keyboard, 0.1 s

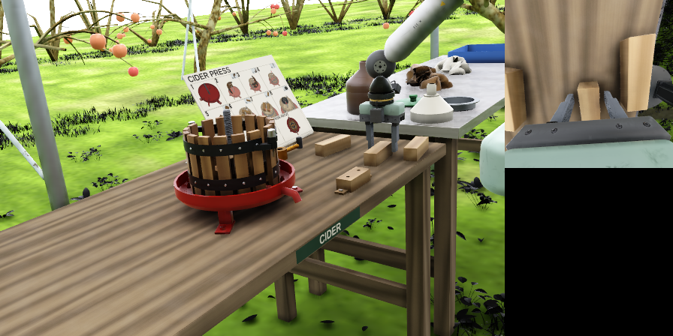R 318 416 1380, 0 100 0, 83 0 -56, 57. Base. Camera 445, -3 30 95, 99 10 0

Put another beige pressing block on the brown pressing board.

> x31
